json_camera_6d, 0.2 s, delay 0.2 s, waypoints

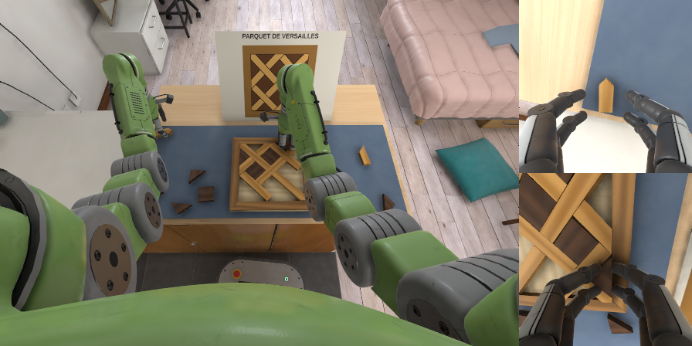R 92 -104 826, 0 52 85, -1 -85 52, 13, tips 19 -14 146, 18 15 146, -18 16 146, -18 -14 146. L -360 -163 855, 0 43 90, 24 88 -42, 57, tips 18 37 147, 18 -37 147, -18 -36 147, -18 36 147. Base. Head 5 64. Camera 755, 0 -43 -90
{"right": {"position": [0.092, -0.104, 0.826], "rotation": [-1.000, 0.005, -0.003, -0.006, -0.852, 0.523], "gripper": 0.013, "thumb": [0.019, -0.014, 0.146], "index": [0.018, 0.015, 0.146], "middle": [-0.018, 0.016, 0.146], "ring": [-0.018, -0.014, 0.146]}, "left": {"position": [-0.360, -0.163, 0.855], "rotation": [0.971, -0.215, 0.107, 0.240, 0.876, -0.417], "gripper": 0.057, "thumb": [0.018, 0.037, 0.147], "index": [0.018, -0.037, 0.147], "middle": [-0.018, -0.036, 0.147], "ring": [-0.018, 0.036, 0.147]}, "base": [0.000, 0.000, 0.000], "head": [0.095, 1.122]}

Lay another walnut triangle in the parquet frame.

{"right": {"position": [0.092, -0.103, 0.827], "rotation": [-1.000, 0.006, -0.001, -0.006, -0.853, 0.521], "gripper": 0.001, "thumb": [0.018, -0.006, 0.143], "index": [0.019, 0.002, 0.141], "middle": [-0.017, 0.004, 0.141], "ring": [-0.017, -0.002, 0.141]}, "left": {"position": [-0.361, -0.162, 0.856], "rotation": [0.971, -0.215, 0.107, 0.240, 0.876, -0.417], "gripper": 0.058, "thumb": [0.018, 0.037, 0.147], "index": [0.018, -0.037, 0.147], "middle": [-0.018, -0.036, 0.147], "ring": [-0.018, 0.037, 0.147]}, "base": [0.001, 0.000, -0.001], "head": [0.092, 1.119]}
